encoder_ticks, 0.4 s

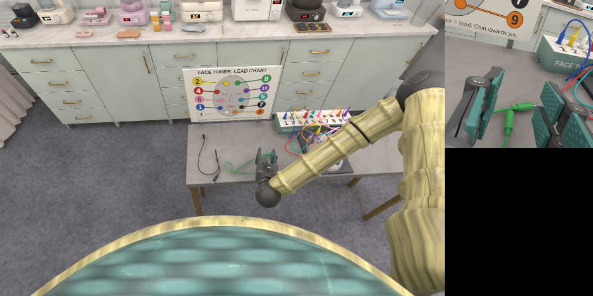R joints 90 32 34 127 -7 97 140, 635 -186 73, 93 -14 -34, -15 -99 -1, 44. Torso joints 790. Base. Camera 125 0 810, 60 0 -80, 0 -100 0
3072,2417,2432,3495,1964,3157,3637,44,790,0,0,2048

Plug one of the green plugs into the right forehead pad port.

3054,2411,2431,3468,1955,3151,3644,44,790,0,0,2048
